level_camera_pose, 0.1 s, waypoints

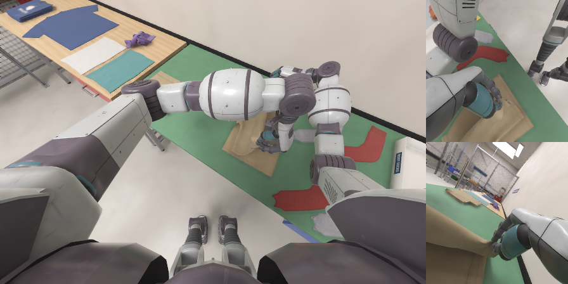R 344 595 667, -35 90 25, -74 -43 51, 0, tips 24 52 151, 32 72 155, 6 69 154. L 195 530 265, -41 87 28, -71 -49 50, 0, tips 24 -54 150, 32 -71 154, 7 -66 152. Base. Head 0 63. Camera 1513, 0 89 45, 100 0 0
R586649417465590525426457551000t500500500i500500500m500500500 L549632316459587528429451550000t500500500i500500500m500500500 B500500500 E500500

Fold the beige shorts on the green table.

R588650416464590525426456551000t502528487i497476490m501490495 L552635314460588528428452550000t501476489i497520491m500506497
